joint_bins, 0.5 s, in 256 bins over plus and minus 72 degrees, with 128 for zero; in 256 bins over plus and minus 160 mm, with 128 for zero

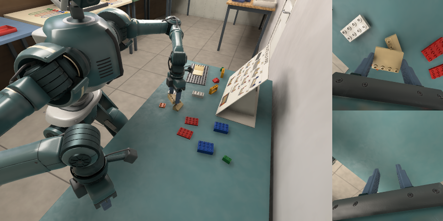R joints 119 106 -109 130 -90 101 -24, 270 -421 151, 0 0 -100, 77 -64 0, 39. L joints 85 48 -98 124 -99 82 112, 357 159 62, -1 -1 -100, 57 -82 0, 63. Torso joints 323. Base. Camera 445 -595 632, -12 74 -66, 98 21 5

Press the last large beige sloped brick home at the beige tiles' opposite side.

128 128 128 128 128 128 128 90 131 156 128 117 134 125 119 126 127 128 128 128
